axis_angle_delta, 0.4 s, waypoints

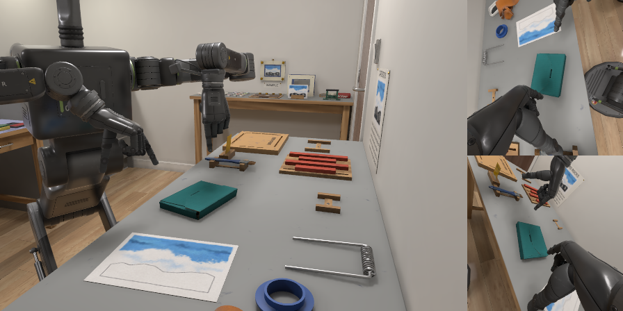R 388 -9 935, 7 3 -100, 39 92 6, 71, tips 15 -12 123, 15 106 124, 6 44 75, -10 40 66, -21 39 59. L 325 259 955, -46 23 -86, -76 39 51, 71, tips 15 12 123, 15 -104 124, 6 -44 75, -10 -40 66, -21 -39 60. Base. Camera 1109 -300 1177, -73 62 -29, 64 77 0

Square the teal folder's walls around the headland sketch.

right position: 5.0 7.3 -5.0; rotation: 0.37 0.68 -0.63 15.0; gripper: 7.1; thumb: 0.0 0.0 0.0; index: 0.0 0.0 0.0; middle: 0.0 0.0 0.0; ring: 0.0 -0.1 0.0; little: 0.0 0.0 0.0
left position: 6.4 -1.4 -6.4; rotation: -0.67 -0.65 0.36 25.1; gripper: 7.1; thumb: 0.1 0.0 0.0; index: 0.0 -0.1 -0.1; middle: 0.0 0.0 0.0; ring: 0.0 0.0 0.0; little: 0.0 0.0 0.0
base: 0.0 0.0 0.0
